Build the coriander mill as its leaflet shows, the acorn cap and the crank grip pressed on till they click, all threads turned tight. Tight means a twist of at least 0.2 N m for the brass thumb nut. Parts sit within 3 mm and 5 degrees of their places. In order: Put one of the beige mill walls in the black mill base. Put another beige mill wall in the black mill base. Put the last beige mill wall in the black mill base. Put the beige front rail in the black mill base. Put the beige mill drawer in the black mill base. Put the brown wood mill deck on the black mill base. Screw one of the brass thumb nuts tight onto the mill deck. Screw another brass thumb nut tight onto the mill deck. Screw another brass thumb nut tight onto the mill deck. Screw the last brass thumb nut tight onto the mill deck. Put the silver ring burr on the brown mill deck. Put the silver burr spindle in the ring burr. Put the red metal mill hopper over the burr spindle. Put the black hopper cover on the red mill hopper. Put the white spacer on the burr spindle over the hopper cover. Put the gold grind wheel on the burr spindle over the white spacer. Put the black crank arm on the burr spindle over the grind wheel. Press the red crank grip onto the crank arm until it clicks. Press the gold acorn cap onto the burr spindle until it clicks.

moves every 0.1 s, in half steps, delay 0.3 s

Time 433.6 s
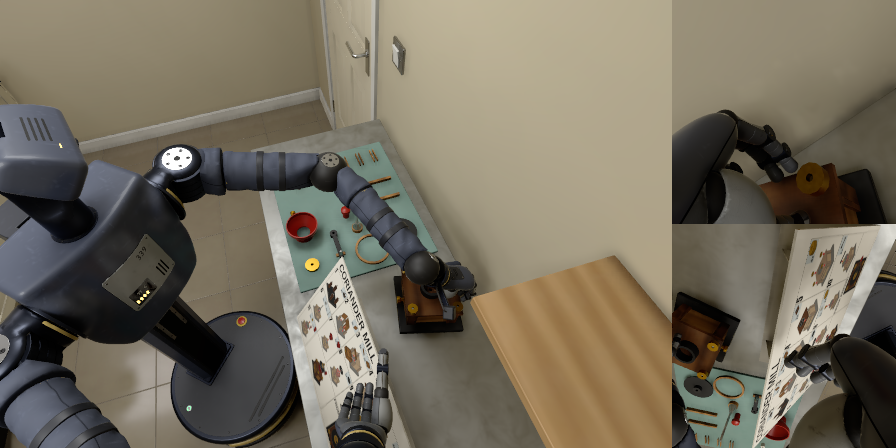C555 R510662287516524596491597477096t515488623i521606624m504606625r487607622l472604602e427650242 L561727349500600500404500471031t515476625i524430626m506430625r490460566l479461559e486664403

L515498549
L487498569
L467498553
L461500515t497496499e497492543
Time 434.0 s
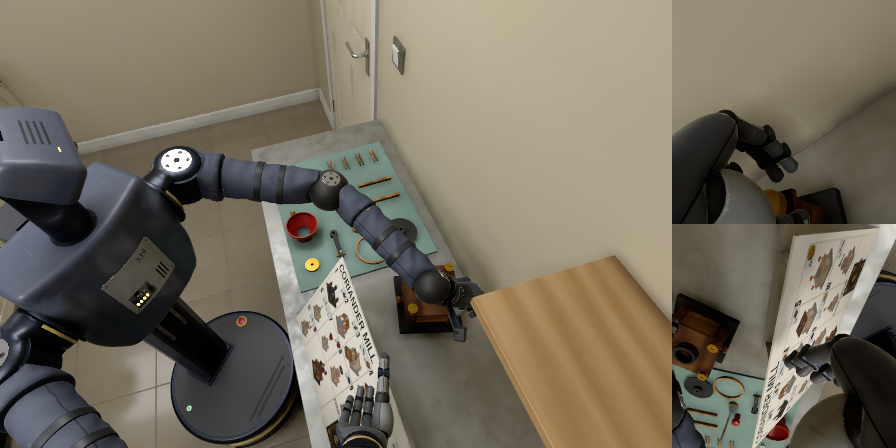C555 R510662286516524596491597478096t515488623i521606624m504606625r487607622l472604602e427650242 L566727339500600500404500471031t515476625i524430626m506430625r490460566l479461559e487665391

L483502454
L517500419
L533500444
L535500497
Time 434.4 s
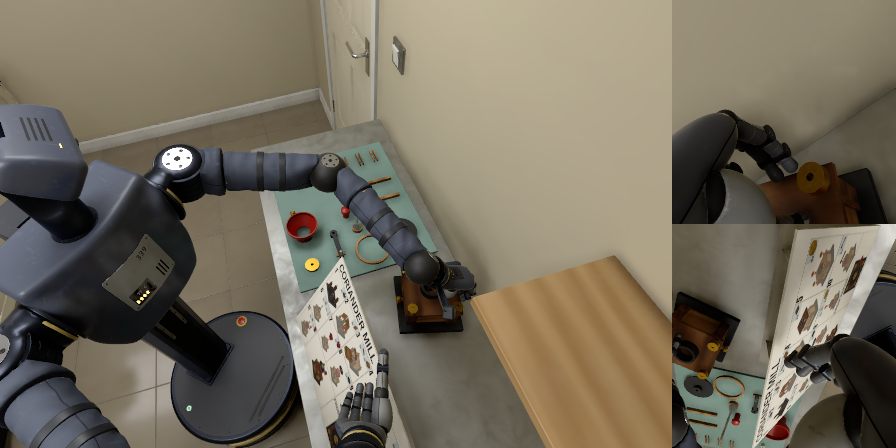C555 R510662287516524596491597477096t515488623i521606624m504606625r487607622l472604602e427649242 L561727349500600500404500471031t515476625i524430626m506430625r490460566l479461559e486665403

L515498549
L487498569
L466500554
L461500518
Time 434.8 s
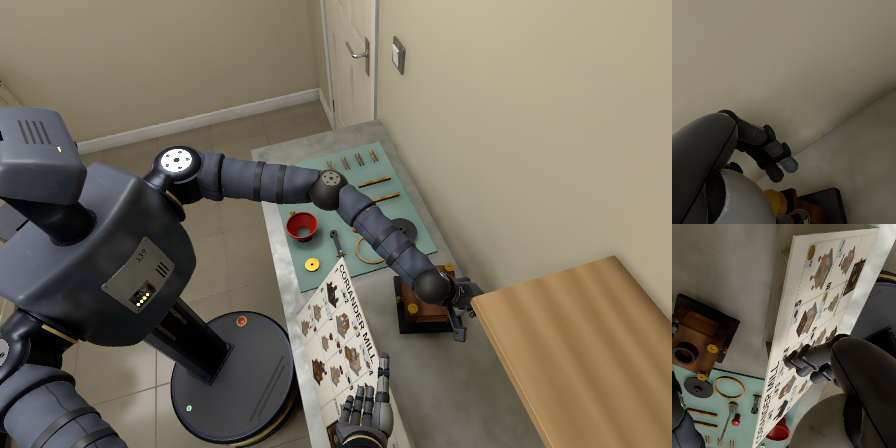C555 R510662286516524596491597478096t515488623i521606624m504606625r487607622l472604602e427650242 L566727339500600500404500471031t515476624i524430626m506430625r490460566l479461559e487665390

L484502455e504496472
L514502417
L514498433
L502498471
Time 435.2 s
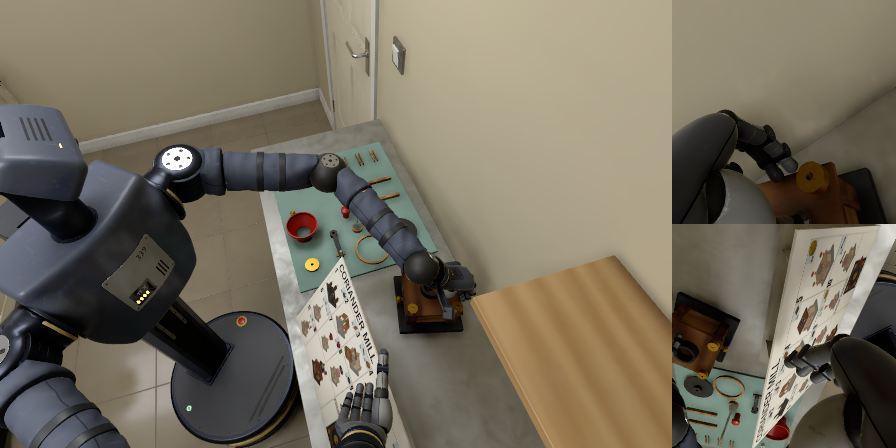C555 R510662287516524596491597477096t515488623i521606624m504606625r487607622l472604602e427650242 L561727349500600500404500471031t515477624i524430626m506430625r490460566l479461559e486666404

L500498500
hold
L502500504
L518498509
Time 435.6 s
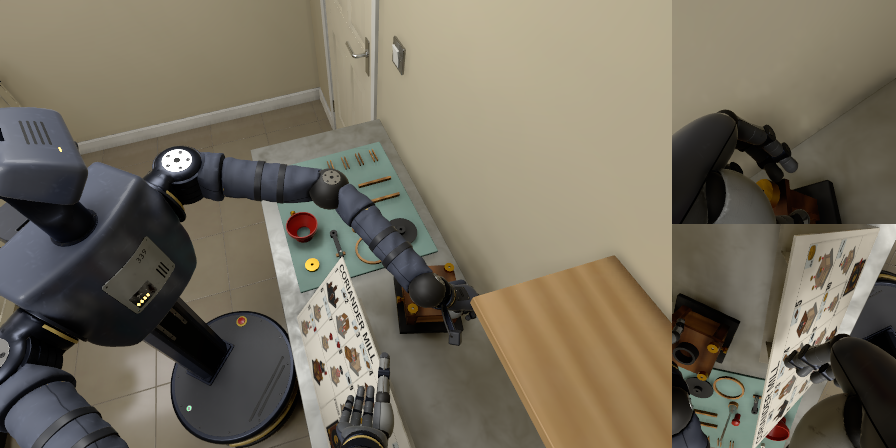C555 R510662286516524596491597478096t515488623i521606624m504606625r487607622l472604602e427650242 L563727337500600500404500471031t515476624i524430626m506430625r490460566l479461559e487665391

L532498524
L515498549
L487498566
L464500553
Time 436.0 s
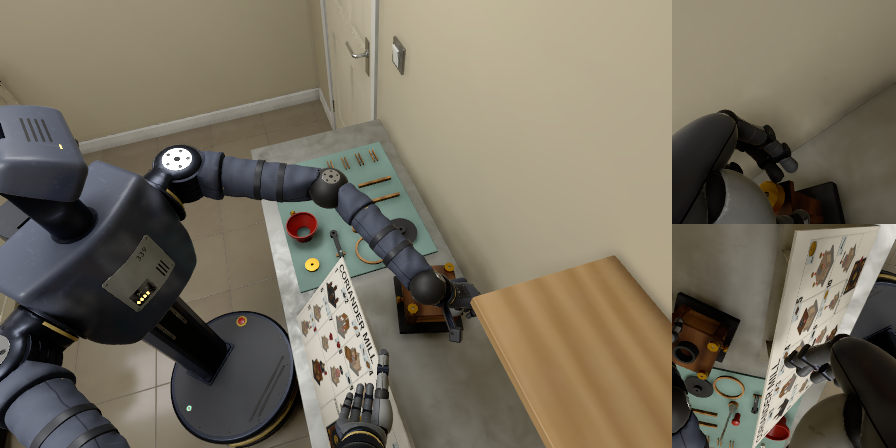C555 R510662287516524596491597477096t515488623i521606624m504606625r487607622l472604602e427650242 L564727338500600500404500471031t515476624i524430626m506430625r490460566l479461559e487665391

L460500519
L483502457e504496472
L515500418
L534498443
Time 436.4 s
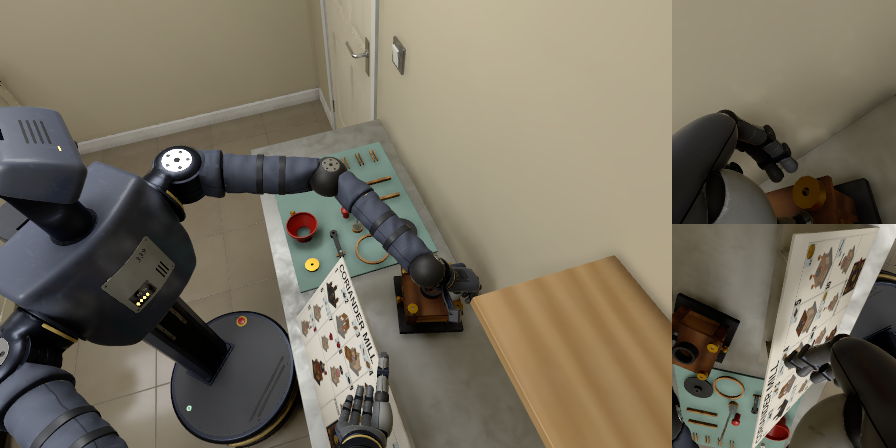C555 R510662286516524596491597477096t515488623i521606624m504606625r487607622l472604602e427650242 L563727349500600500404500471032t515477625i524430626m506430625r490460566l479461559e486665402

L535500497500502500500
L515498549
L488498571
L467500553
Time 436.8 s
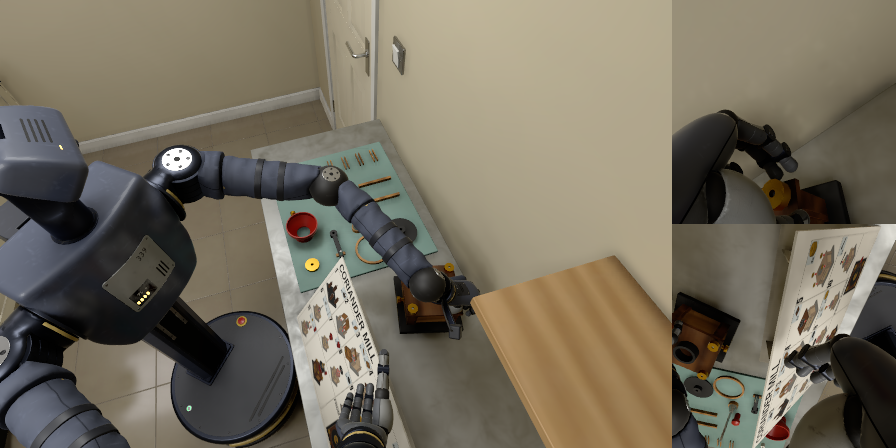C555 R510662286516524596491597477096t515488623i521606624m504606625r487607622l472604602e428650242 L564727339500600500404500471031t515476624i524430626m506430625r490460566l479461559e487665392

L461500515
L483502454
L515502418
L533500444e504496422
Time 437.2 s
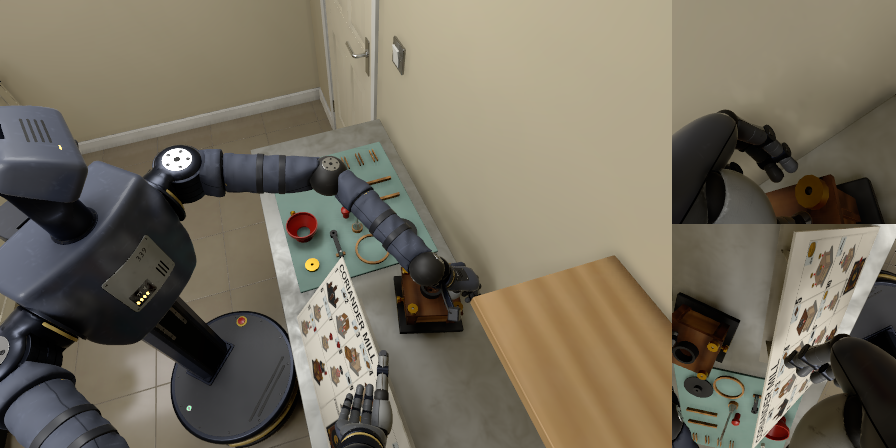C555 R510662287516524596491597477096t515488623i521606624m504606625r487607622l472604602e427650242 L563727349500600500404500471032t515477625i524430626m506430625r490460566l479461559e486665402

L534498498
L515498549
L489500570
L467500553
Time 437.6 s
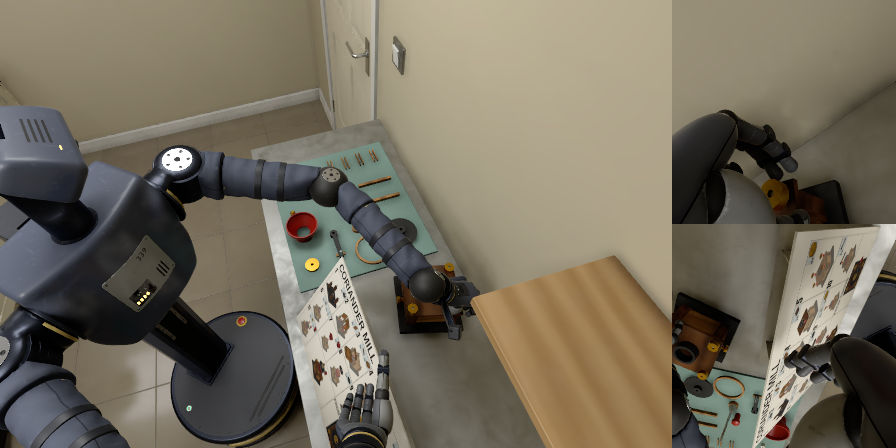C555 R510662286516524596491597477096t515488623i521606624m504606625r487607622l472604602e427649242 L564727338500600500404500472031t515476624i524430626m506430625r490460566l479461559e487666392

L461500515
L484500455
L515500418
L533500444
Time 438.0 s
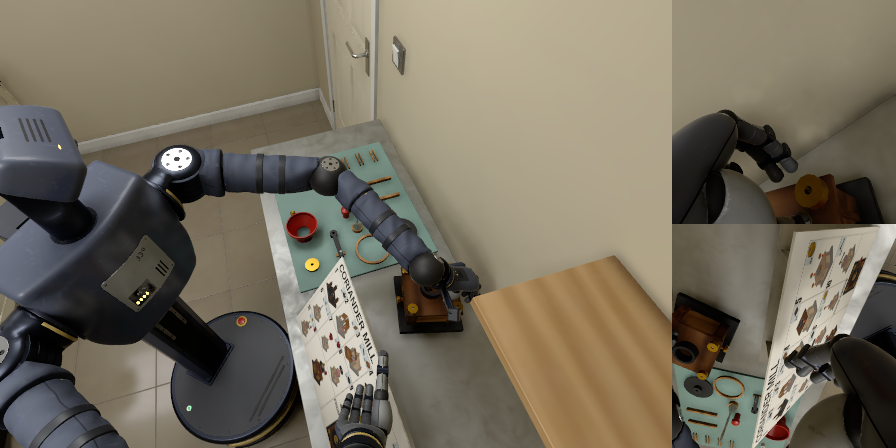C555 R510662287516524596491597477096t515488623i521606624m504606625r487607622l472604602e427649242 L563727349500600500404500472032t515477625i524430626m506430625r490460566l479461559e486665402

L535498497
L515498549e501492531
L487498569e499490573
L467500553
